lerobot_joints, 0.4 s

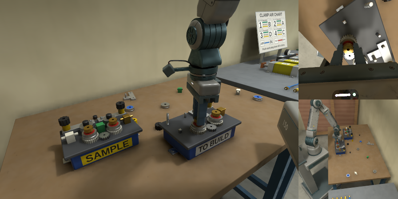R joints -30 28 -41 139 45 26 104, 383 -33 102, 0 0 -100, 45 -89 0, 24. Torso joints 556. Base. Camera 345 397 359, 36 -83 -42, -92 -38 -5
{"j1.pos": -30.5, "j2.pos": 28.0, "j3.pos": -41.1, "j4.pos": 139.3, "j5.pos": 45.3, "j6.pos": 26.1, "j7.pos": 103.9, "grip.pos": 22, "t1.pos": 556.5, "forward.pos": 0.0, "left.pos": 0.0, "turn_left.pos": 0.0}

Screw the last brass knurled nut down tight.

{"j1.pos": -35.3, "j2.pos": 30.5, "j3.pos": -46.9, "j4.pos": 139.5, "j5.pos": 51.4, "j6.pos": 28.5, "j7.pos": 124.2, "grip.pos": 35, "t1.pos": 556.5, "forward.pos": 0.0, "left.pos": 0.0, "turn_left.pos": 0.0}
